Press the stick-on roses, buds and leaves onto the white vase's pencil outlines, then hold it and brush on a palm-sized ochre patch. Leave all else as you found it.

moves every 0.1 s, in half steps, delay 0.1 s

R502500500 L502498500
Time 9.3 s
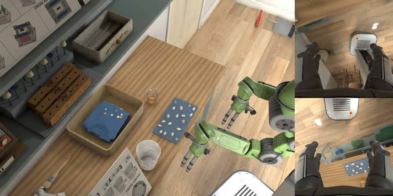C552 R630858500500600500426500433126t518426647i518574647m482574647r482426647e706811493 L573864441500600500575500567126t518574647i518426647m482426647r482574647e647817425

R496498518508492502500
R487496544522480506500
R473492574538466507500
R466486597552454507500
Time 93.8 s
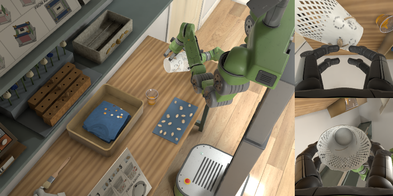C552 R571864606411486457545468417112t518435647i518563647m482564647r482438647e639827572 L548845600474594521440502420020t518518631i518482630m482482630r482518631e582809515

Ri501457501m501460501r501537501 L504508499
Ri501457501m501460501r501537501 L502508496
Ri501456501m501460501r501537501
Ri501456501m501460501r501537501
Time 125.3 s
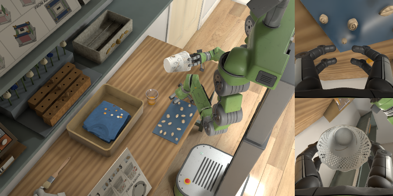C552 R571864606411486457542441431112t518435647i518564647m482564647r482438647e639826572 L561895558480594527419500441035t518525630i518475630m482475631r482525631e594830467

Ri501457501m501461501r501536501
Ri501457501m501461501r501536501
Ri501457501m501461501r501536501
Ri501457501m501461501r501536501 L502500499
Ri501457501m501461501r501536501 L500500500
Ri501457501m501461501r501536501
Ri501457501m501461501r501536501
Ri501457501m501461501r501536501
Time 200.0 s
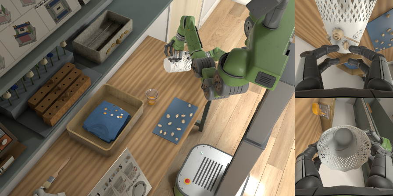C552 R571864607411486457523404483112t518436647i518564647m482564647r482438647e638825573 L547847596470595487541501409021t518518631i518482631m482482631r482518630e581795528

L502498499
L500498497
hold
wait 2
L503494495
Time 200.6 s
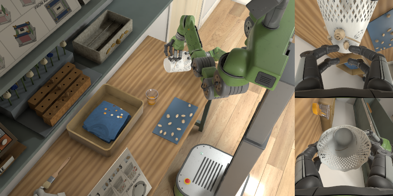C552 R571864607411486457523404483112t518436647i518564647m482564647r482438647e638825573 L547847596470595487541501409021t518518631i518482631m482482631r482518630e581794529

L504490489
L509490477
L510492465
L508498472
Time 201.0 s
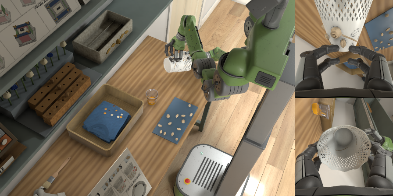C552 R571864607411486457523404483112t518436647i518564647m482564647r482438647e638825573 L548845593470595488541501409021t518518631i518482631m482482631r482518630e582796525

L502504487
L502508496
L502508499
Lt501500499
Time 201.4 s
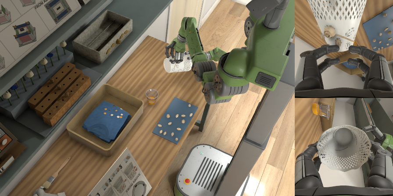C552 R571864606411486457523404483112t518435647i518564647m482564647r482438647e638825573 L548846592470595488541501409020t518518631i518482630m482482631r482518630e583797524

hold
L502494496
L502490499
L498492507
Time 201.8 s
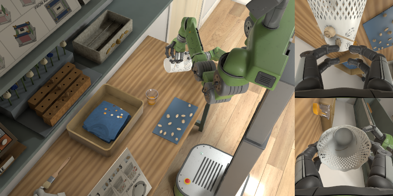C552 R571864607411486457523404483112t518436647i518564647m482564647r482438647e639825573 L549846592470595488541501409020t519518630i518482631m482482631r482518630e583797524

L496498514
L496504511
L500508503
hold
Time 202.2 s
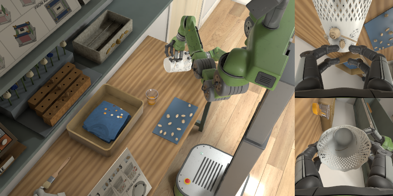C552 R571864607411486457523404483112t518436647i518564647m482564647r482438647e638825573 L548846595470595487541501409021t519518630i518482631m482482631r482518630e582795527

L502502496
hold
hold
hold
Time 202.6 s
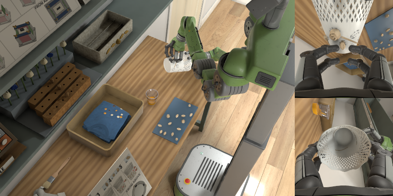C552 R571864606411486457523404483112t518436647i518564647m482564647r482438647e638825573 L548847594470595487541501409021t519518630i518482631m482482631r482518630e582796527

L503498495
L505498493
L505498493
hold
L502498493
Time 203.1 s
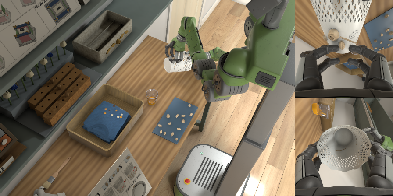C552 R571864607411486457523404483112t518436647i518564647m482564647r482438647e638825573 L548847594470595487541501409021t519518630i518482631m482482631r482518630e582796526

hold
L502498496
hold
L500498497498500501500
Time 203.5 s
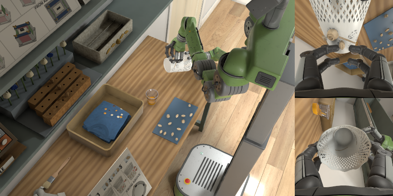C552 R571864607411486457523404483112t518436647i518564647m482564647r482438647e638825573 L549847594470595487541501409021t519518630i518482631m482482631r482518630e582796526

L500498497
hold
hold
L500494500
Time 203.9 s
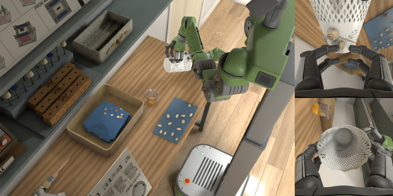C552 R571864607411486457523404483112t518436647i518564647m482564647r482438647e638825573 L548847594469594487541500409021t519518630i518482631m482482631r482518630e582796526

L498490504
L490488513
L484492521
L487498516
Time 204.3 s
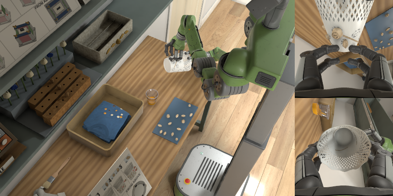C552 R571864606411486457523404483112t518436647i518564647m482564647r482438647e638825573 L547845597470594487541500409021t519518630i518482631m482482631r482518630e581793529

L495502504
L502506496
L502506496
L502504496
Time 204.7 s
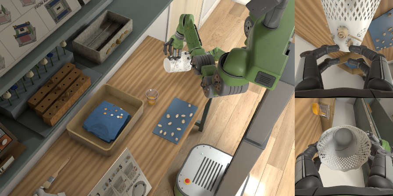C552 R571864607411486457523404483112t518435647i518563647m482564647r482438647e638825573 L546846598470594487541500409020t519518630i518482631m482482631r482518630e581793530

hold
L502496496
L503490495t499500502
L508492488
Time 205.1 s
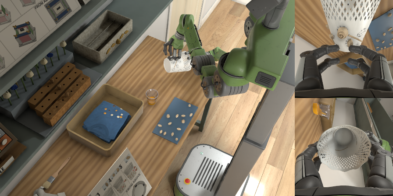C552 R571864607411486457523404483112t518436647i518564647m482564647r482438647e639825573 L546846598470594487541500409021t519518630i518482631m482482631r482518630e581793530

L513498481t500500501
L510504484
L504508492t500500499
Lt500500499
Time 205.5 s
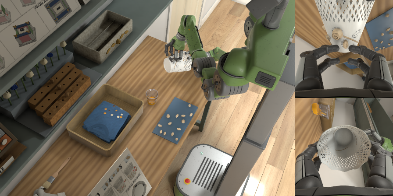C552 R571864606411486457523404483112t518436647i518564647m482564647r482438647e638825573 L548846595470594487541501409021t518518631i518482631m482482631r482518630e582794528

hold
hold
hold
hold
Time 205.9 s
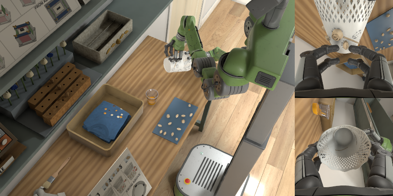C552 R571864607411486457523404483112t518436647i518564647m482564647r482438647e638825573 L547847596470594487541500409021t518518630i518482631m482482631r482518630e582794528

hold
L500498500
L500498503
L500498503
L500498500502500499500
hold
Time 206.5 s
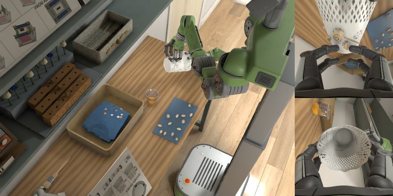C552 R571864607411486457523404483112t518435647i518564647m482564647r482438647e638825573 L547847596470594487541500409021t518518631i518482631m482482631r482518630e582794529

hold
hold
hold
hold
L502494493
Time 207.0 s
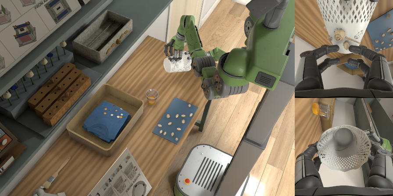C552 R571864606411486457523404483112t518436647i518564647m482564647r482438647e638825573 L547847597470595487541501409021t518518630i518482631m482482631r482518630e581794529

L504490492
L499488498
L494492505
L494498505
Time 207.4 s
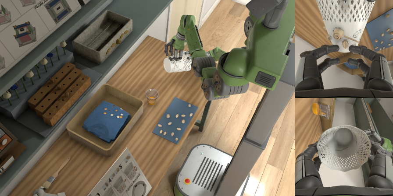C552 R571864607411486457523404483112t518436647i518564647m482564647r482438647e638825573 L547846596470595487541501409021t518518630i518482631m482482631r482518630e582794528

L497504500
L500506497
L500506497
L502504496
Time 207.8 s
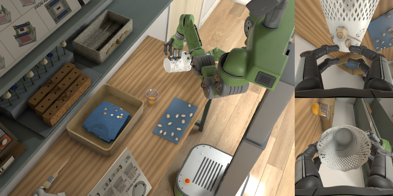C552 R571864607411486457523404483112t518435647i518563647m482564647r482438647e638825573 L546846597470595487541501409021t518518630i518482631m482482631r482518630e581793530

hold
L502496496t500500501
L503490495
L505492490
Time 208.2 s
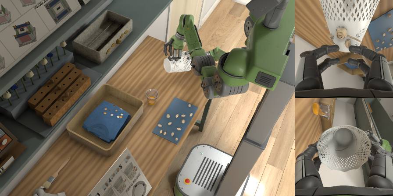C552 R571864607411486457523404483112t518436647i518564647m482564647r482438647e639825573 L546846597470595487541501409021t518518630i518482631m482482631r482518630e581793529

L508498488
L508506491
L503508495
L502506496
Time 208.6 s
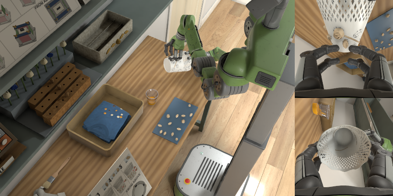C552 R571864607411486457523404483112t518436647i518564647m482564647r482438647e638825573 L547846596470595487541501409021t518518631i518482631m482482631r482518630e582794528

hold
hold
L500500500
L498500504
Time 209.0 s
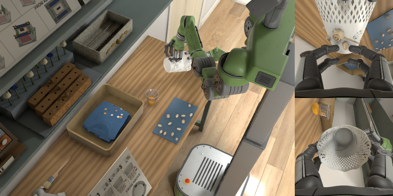C552 R571864607411486457523404483112t518436647i518564647m482564647r482438647e638825573 L548847596470595487541501409021t518518631i518482631m482482631r482518630e582794528

Le498502513
L501498502
L502498499
hold
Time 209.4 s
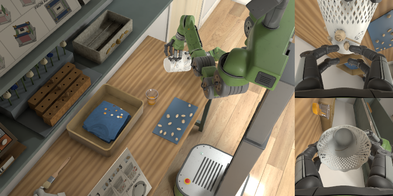C552 R571864607411486458523404483112t518435647i518564647m482564647r482438647e639825573 L547847597470595487541501409021t518519631i518482631m482482631r482518630e581794529

hold
L500498497t500499499
hold
hold
L502498499t500498499
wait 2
L502498493
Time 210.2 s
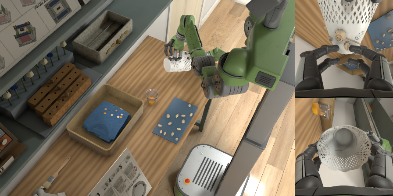C552 R571864607411486458523404484112t518436647i518564647m482564647r482438647e639825573 L547847597470595487541501409021t518519631i518482631m482482631r482518630e581794530

L504500492
hold
hold
L499498498
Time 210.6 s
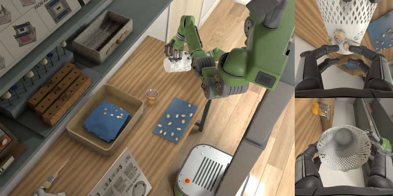C552 R571864607411486457523404483112t518436647i518564647m482564647r482438647e638825573 L547847597470595487541501409020t518518630i518482631m482482631r482518630e582794529

L498498501
Lt500499500
hold
hold
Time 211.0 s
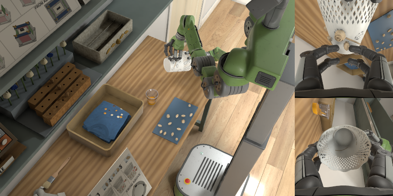C552 R571864607411486458523404484112t518435647i518564647m482564647r482438647e639825573 L547847597470595487541501409021t518518630i518482631m482482631r482518630e581794529

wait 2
L502498493t500505500i500495500m500494500r500506500
L504498492t500506501i500494500
L504492492t500507500
L501480492t500503500
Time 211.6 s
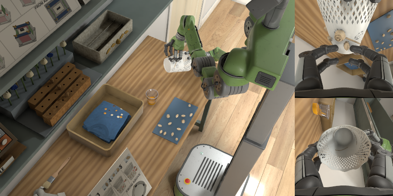C552 R571864607411486457523404483112t518436647i518564647m482564647r482438647e639825573 L548847597470595487541501409030t518523631i518477631m482478631r482522630e582794529

L496468483500496500500t500500499
L490466467499494498500t500499500
Re500498503 L482482432497488497500e490522461
R500496497500500500500 L476504400499480496500
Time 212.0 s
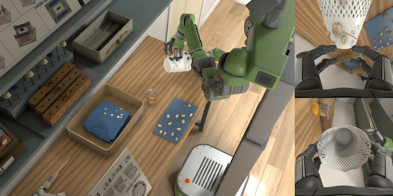C552 R571864607411486457523404483112t518436647i518564647m482564647r482438647e638825573 L547842594471595487543501410033t518524630i518476631m482476631r482524630e581794527

R500496494490498495500 L480534386499476496500
R500496494479496491500 L489554391497474497500
R500498497469496485500 L503574398497474497500
R501498502465494483500 L512580406496472498500
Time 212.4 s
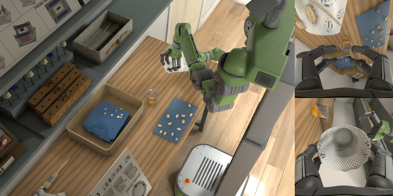C552 R571864606411486457519402493112t518436647i518564647m482564647r482438647e638824574 L543849571476595482558499418033t518524631i518476631m482476631r482524630e581805508

R502498499462494483500 L519584411496474498500
R502498499462494483500 L524584414497476500500
R500498497466496484500 L530586412498478501500
R500498497473496486500 L532584410498478504500
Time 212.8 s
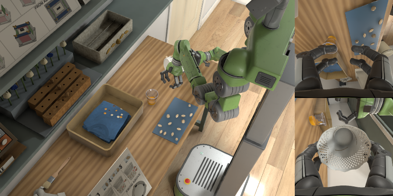C552 R571864607411486457506402520112t518436647i518564647m482564647r482438647e638823575 L547867553481595476571497430033t518524631i518476631m482476631r482524630e585814493

R502498496484498493500 L533582409498480504500
L532580410498482504500
R500498497 L528578416498486504500
L523574425498488504500
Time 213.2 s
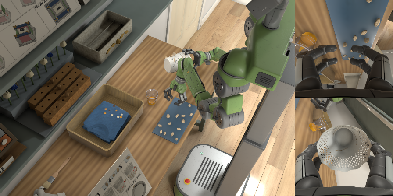C552 R571864606411486458501405530112t518436647i518564647m482564647r482438647e638823575 L553883535481594473580499440033t518524631i518476631m482476631r482524630e590820477

L515558450500492503500
L508540472
L504520489
L503510495
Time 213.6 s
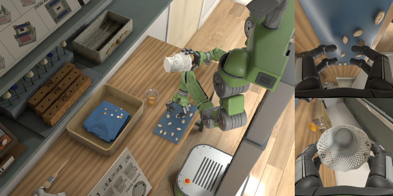C552 R571864606411486458501405530112t518436647i518564647m482564647r482438647e638823575 L556894526481594471583500444033t518524631i518476631m482476631r482524630e592822472

hold
hold
hold
L500510497t500495500i500505500m500505500r500495501
L499520496
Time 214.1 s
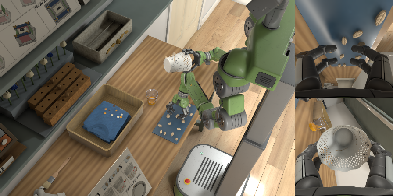C552 R571864606411486458501404530112t518436647i518564647m482564647r482438647e638823575 L556895526481594471583500444032t518524631i518476631m482476631r482524630e592823472

L499524496i500505500m500505500r500495500
L502520496t500497500i500505500m500505500r500494500
L502512496i500505500m500505500r500494500
L502506499t500497500i500505500m500505500r500495500
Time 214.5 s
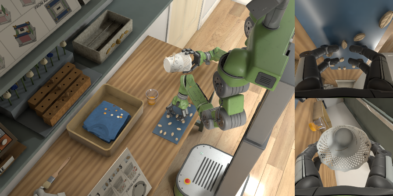C552 R571864607411486458501405530112t518436647i518564647m482564647r482438647e638823575 L556900526481594471583499444021t518518631i518482631m482483631r482517631e592824472

Lt500497500i500505500m500505500r500494500
Lt500496500i500505500m500505500r500494500
L500498497t500496500i500505500m500505500r500494500
Lt500496500i500505500m500505500r500494500
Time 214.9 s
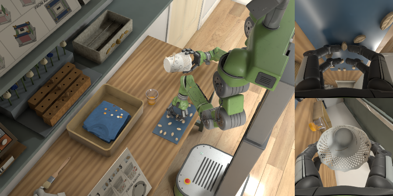C552 R571864606411486458501404530112t518436647i518564647m482564647r482438647e638823575 L556900526481594471583500444011t518515631i518488631m482489631r482510631e592824472

Lt500501499i500501499m500505499r500495499
Lt500499499i500502499m500501499r500499499
Lt500496497i500506496m500504497r500496497
Lm500504497
Li500507496m500505497r500495497
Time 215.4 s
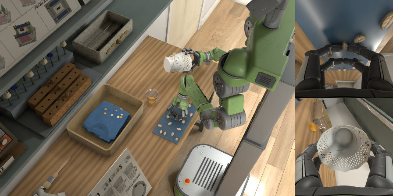C552 R571864606411486458501405530112t518436647i518564647m482564647r482438647e638823575 L556900526481594471583500444008t518513630i518489631m482493630r482506630e592824472

Li500507497
Lm500504498
hold
L502496496
L502494496
L502490499
L501482502t500495498i500508496m500505498r500495497
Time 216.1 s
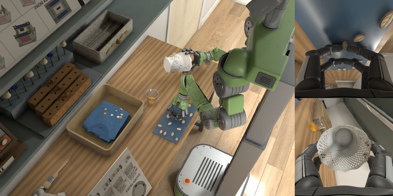C552 R571864606411486458501405530112t518436647i518564647m482564647r482438647e638823575 L556899526481594472583500444008t518513630i518490631m482493629r482505630e592823472

L497456515500502500500i500509495m500506497r500494497
L492428533500504500500
L481412561502508499500t500493496i500510494m500507496r500492496
L472410581502510499500
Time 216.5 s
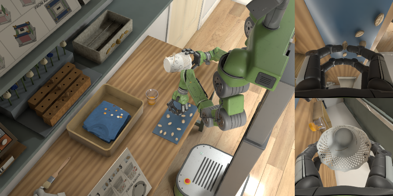C552 R571864606411486458501404530112t518436647i518564647m482564647r482438647e638823575 L554887532481594473581500442008t518513631i518490631m482493630r482505630e591820477

L463412592502512499500t500492496i500512493m500509495r500491495
L458414593502514499500t500494497i500509495m500506497r500494497
L458414593502518499500t500495498i500507496m500505498r500495498
L461412590502520499500
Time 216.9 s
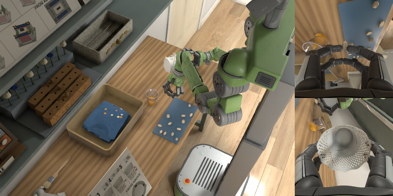C552 R571864607411486458501405530112t518436647i518564647m482564647r482438647e638823575 L547872550479595475576499435008t518513631i518490631m482493630r482505630e586815490

L467410591501522502500t500495497
L475410592501524502500
L488414597501528502500
L500420599501530502500
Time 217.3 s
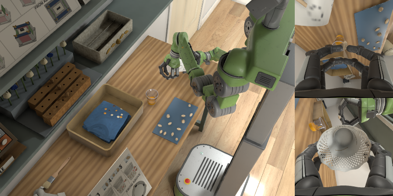C552 R571864606411486458501404530112t518436647i518564647m482564647r482438647e638823575 L541854569476595479565499424008t518513631i518490631m482493630r482505630e580805507

L514432603501528502500i500508496r500495497
L526450599501526502500t500494496i500509495m500507496r500493496
L524480572501520502500t500493496i500511494m500508496r500492495
L517506538501512502500t500492495i500512493m500509495r500491494
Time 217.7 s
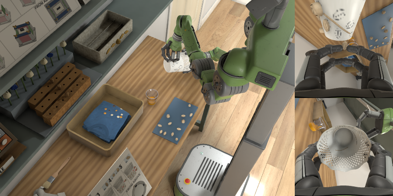C552 R571864607411486458501405530112t518436647i518564647m482564647r482438647e638823575 L544842592471594484548499412008t518513631i518490632m482493630r482505630e580791527

L508516512i500513493m500510494r500490494
L504508502503502500500i500512493m500509495r500491494
Lt500495497i500508496m500505497r500495497
hold
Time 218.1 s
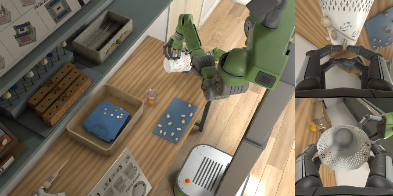C552 R571864606411486458501404530112t518436647i518564647m482564647r482438647e638823574 L545844594470594485546500411008t518513631i518490632m482493630r482505630e580792528

hold
hold
L502508496500496500500
L500516494500492500500
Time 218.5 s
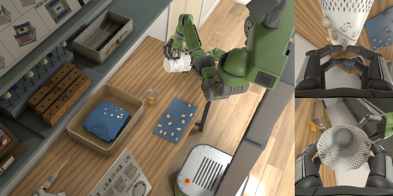C552 R571864607411486458501405530112t518436647i518564647m482564647r482438647e638823575 L545844594470594485546500411008t518513631i518490632m482493630r482505630e580792528

L500516494
L500508497503496500500
hold
hold
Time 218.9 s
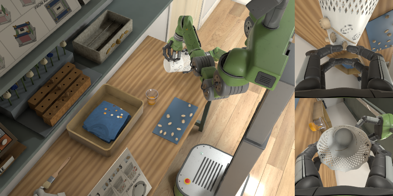C552 R571864607410486458501405530112t518435647i518563647m482564647r482438647e638823575 L545847594471594484549501413008t518513631i518490632m482493630r482505630e580792528

L502500496t500494496i500509494m500507496r500493496
Lt500493496i500511494m500508496r500492495
Lt500494497i500509495m500506496r500494496
Lt500498499i500503499m500502499r500498499
L502498496t500501500i500499500m500499500r500501500
Lt500502500
L500496494t500503500i500497500m500498500r500502500
L499492493t500503500i500497500m500498500r500502500
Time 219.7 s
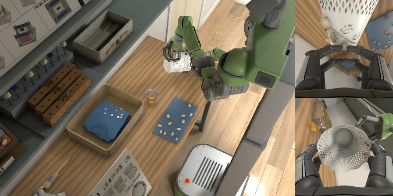C552 R571864607410486458500404529112t518435647i518564647m482564647r482438647e638823574 L545847594471594485549501413009t518514631i518489631m482492630r482506631e580792528

L495486494t500505500i500493500m500493500r500507500
L491488505m500491500r500511500
Rt500530503i500461501m500460501 L488496513t500501499
L491502511i500498499
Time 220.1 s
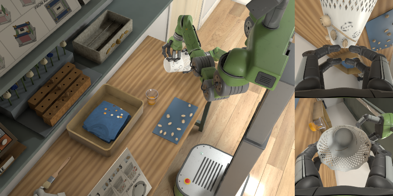C552 R571864606411486458501404530112t518436647i518564647m482564647r482438647e638823575 L544845594471594485549501413021t518519631i518483631m482485630r482514630e579791529

L497506503t500499500
L500506497
R502496496 L502506496
hold
